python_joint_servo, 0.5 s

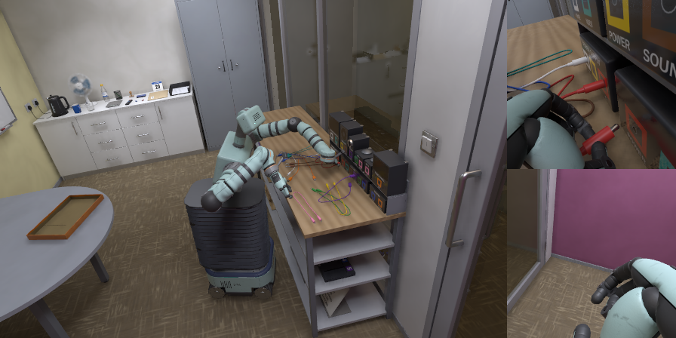R joints 137 129 -82 131 -153 129 -111, 427 -479 243, 52 6 -85, 10 -99 0, 15, tips 14 20 90, 14 59 92, 6 36 62. L joints 126 25 -115 66 -132 121 -38, 667 123 24, 50 21 -84, 38 -93 0, 0, tips 18 -30 89, 15 -47 92, 5 -38 52. Torso joints 95. Base. Camera 507 -1585 1013, -17 85 -49, 98 12 -13
right.servo_j([2.392, 2.244, -1.422, 2.284, -2.670, 2.247, -1.932])
right.gripper.move(0.015)
right.move_thumb(0.014, 0.020, 0.090)
right.move_index(0.014, 0.059, 0.092)
right.move_middle(0.006, 0.036, 0.062)
left.servo_j([2.204, 0.439, -2.005, 1.160, -2.300, 2.117, -0.659])
left.gripper.move(0.000)
left.move_thumb(0.018, -0.030, 0.089)
left.move_index(0.015, -0.047, 0.092)
left.move_middle(0.005, -0.038, 0.052)
torso.move(0.095)
base.move(0.000, 0.000, 0.000)

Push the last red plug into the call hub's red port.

right.servo_j([2.392, 2.244, -1.424, 2.284, -2.670, 2.246, -1.932])
right.move_thumb(0.014, 0.019, 0.090)
right.move_index(0.014, 0.060, 0.092)
left.servo_j([2.200, 0.438, -2.005, 1.157, -2.304, 2.109, -0.658])
left.move_thumb(0.016, -0.038, 0.085)
left.move_index(0.017, -0.037, 0.085)
left.move_middle(0.005, -0.038, 0.051)
